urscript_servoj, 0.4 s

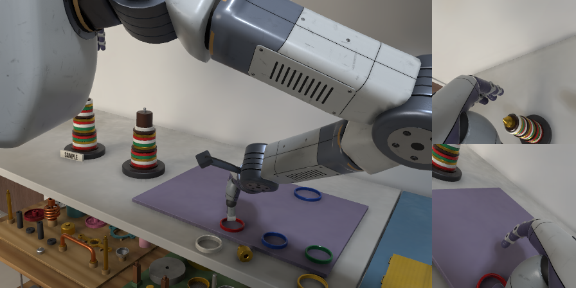R joints -32 72 -16 121 -17 -24 91, 386 -319 50, 23 20 -95, 97 6 25, 80, tips 16 15 108, 21 88 126, 4 131 118, -15 128 112, -33 115 94. L joints 83 31 -72 94 53 -86 58, 640 109 338, 0 0 -100, -100 0 0, 96, tips 15 12 123, 21 -106 124, 4 -106 125, -13 -107 122, -28 -104 102. Torso joints 801. Base. Camera -427 -375 468, 94 11 -32, 14 -99 7
servoj([-0.5639, 1.2510, -0.2847, 2.1197, -0.3043, -0.4131, 1.5849]) # right
rq_move(44) # right
set_thumb([0.016, 0.015, 0.108]) # right
set_index([0.021, 0.088, 0.126]) # right
set_middle([0.004, 0.131, 0.118]) # right
set_ring([-0.015, 0.128, 0.112]) # right
set_little([-0.033, 0.115, 0.094]) # right
servoj([1.4542, 0.5489, -1.2573, 1.6412, 0.9304, -1.4925, 1.0155]) # left
rq_move(0) # left
set_thumb([0.015, 0.012, 0.123]) # left
set_index([0.021, -0.106, 0.124]) # left
set_middle([0.004, -0.106, 0.125]) # left
set_ring([-0.013, -0.107, 0.122]) # left
set_little([-0.028, -0.104, 0.102]) # left
set_torso([0.801])
set_base([0.000, 0.000, 0.0000])

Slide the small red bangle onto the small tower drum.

servoj([-0.7170, 1.2365, -0.1607, 2.1052, -0.3962, -0.3601, 1.6410]) # right
set_middle([0.004, 0.131, 0.119]) # right
set_little([-0.034, 0.115, 0.094]) # right
servoj([1.4545, 0.5481, -1.2579, 1.6401, 0.9301, -1.4930, 1.0149]) # left
set_base([0.000, 0.000, -0.0001])
